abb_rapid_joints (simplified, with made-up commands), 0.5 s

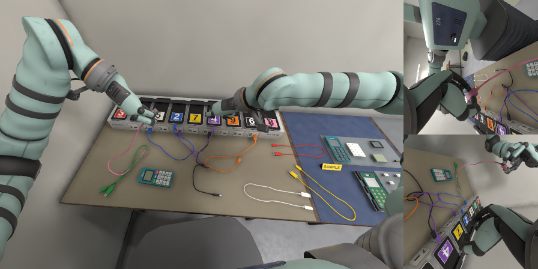R joints 83 75 -74 128 83 -48 6, 470 -126 964, 42 -7 -91, 17 99 0, 13, tips 14 22 91, 15 57 92, 5 36 63. L joints 62 40 -20 110 148 -117 -42, 418 69 1052, 29 -44 -85, 84 55 0, 5, tips 14 -27 90, 15 -52 91, 5 -38 53. Torso joints 217. Base. Head -9 46. Camera 153 -12 1329, 57 -10 -82, -15 -99 2
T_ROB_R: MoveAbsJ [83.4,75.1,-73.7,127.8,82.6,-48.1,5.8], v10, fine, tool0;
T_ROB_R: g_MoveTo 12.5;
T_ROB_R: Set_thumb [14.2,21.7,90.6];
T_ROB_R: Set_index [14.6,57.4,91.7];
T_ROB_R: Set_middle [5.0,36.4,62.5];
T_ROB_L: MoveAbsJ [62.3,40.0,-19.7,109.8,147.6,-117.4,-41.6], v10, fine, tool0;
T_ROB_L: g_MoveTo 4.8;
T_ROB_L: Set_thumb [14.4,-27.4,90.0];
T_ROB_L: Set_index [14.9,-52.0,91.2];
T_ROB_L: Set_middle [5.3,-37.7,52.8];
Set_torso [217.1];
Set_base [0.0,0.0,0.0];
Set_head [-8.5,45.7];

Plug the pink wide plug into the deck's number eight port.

T_ROB_R: MoveAbsJ [83.6,75.2,-73.6,127.9,82.8,-48.2,5.8], v10, fine, tool0;
T_ROB_R: Set_thumb [14.2,21.6,90.7];
T_ROB_R: Set_index [14.7,57.0,92.2];
T_ROB_R: Set_middle [5.1,36.4,62.0];
T_ROB_L: MoveAbsJ [62.3,38.2,-17.1,111.8,146.4,-116.5,-41.0], v40, fine, tool0;
T_ROB_L: g_MoveTo 0.0;
T_ROB_L: Set_thumb [15.0,-33.6,87.6];
T_ROB_L: Set_index [15.9,-45.6,88.4];
Set_torso [216.1];
Set_base [0.1,0.0,0.0];
